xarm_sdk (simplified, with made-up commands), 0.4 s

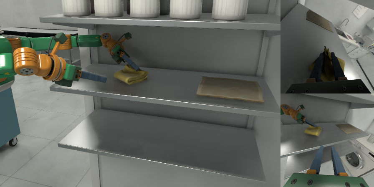R 559 1 1211, 41 82 -40, 90 -44 3, 26. L 589 308 1156, 79 -43 -43, -12 -80 59, 26. Camera 892 -656 1451, -27 89 -37, 96 29 0
right.set_servo_cartesian([558.8, 1.4, 1211.3, 176.4, -66.4, 67.1])
right.set_gripper_position(275)
left.set_servo_cartesian([589.4, 308.1, 1156.3, 126.1, -43.4, 34.8])
left.set_gripper_position(273)

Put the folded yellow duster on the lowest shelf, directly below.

right.set_servo_cartesian([558.9, 1.7, 1211.2, 176.3, -66.4, 67.1])
left.set_servo_cartesian([594.0, 315.6, 1176.4, 127.8, -54.8, 29.4])
left.set_gripper_position(705)
